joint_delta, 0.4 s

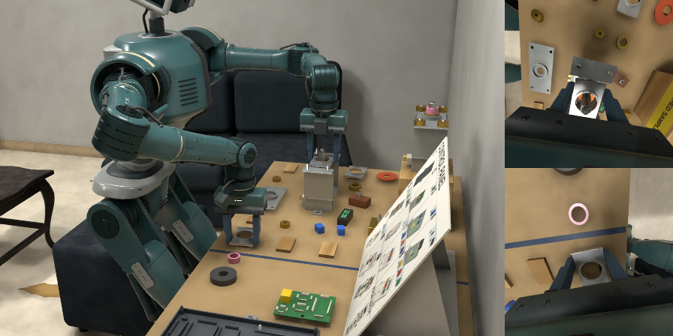R joints 96 67 -121 129 -106 69 -30, 326 -267 17, 1 0 -100, -100 -7 -1, 53. L joints 88 10 -86 83 -94 98 -18, 465 -1 133, 0 9 -100, 100 -1 0, 53. Torso joints 378. Base. Camera 686 -1379 649, -27 89 -37, 96 28 -3

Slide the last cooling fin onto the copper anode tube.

R500500500500500500500490 L498500498501498498501490 B500500500
